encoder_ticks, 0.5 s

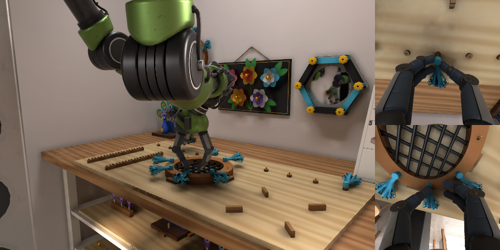R joints -27 -1 92 38 -92 91, 388 5 808, 0 -3 -100, 46 -89 3, 23, tips 0 -21 146, 12 19 147, -12 19 147. L joints -1 26 54 -39 -81 -86, 617 273 798, 0 -3 -100, 6 100 -3, 5, tips 0 11 145, 12 -12 147, -12 -11 146. Torso joints 694. Base. Camera -181 -543 1048, 70 70 -17, 70 -71 -2
1746,2042,3098,2485,998,3081,23,0,-21,146,12,19,147,-12,19,147,2034,2349,2664,1608,1122,1072,5,0,11,145,12,-12,147,-12,-11,146,694,0,0,2048

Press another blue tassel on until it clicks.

1746,2049,3055,2482,1026,3060,21,0,-20,146,12,19,147,-12,19,147,2034,2355,2652,1608,1125,1074,0,0,1,141,12,-2,143,-12,-5,144,694,0,0,2048
